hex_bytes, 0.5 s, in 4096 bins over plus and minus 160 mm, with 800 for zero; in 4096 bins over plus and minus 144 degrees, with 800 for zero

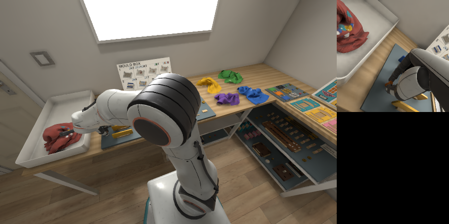R -384 621 405, 1 100 0, -33 0 94, 0, tips 21 51 177, 23 79 179, 9 61 96, -14 57 86, -30 57 77. Base. Camera 669, 0 73 68, 100 0 0

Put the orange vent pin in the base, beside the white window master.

72381257D8007FF845FFF80080080080080080080180F7DF7F48197D97F88127E4800800800
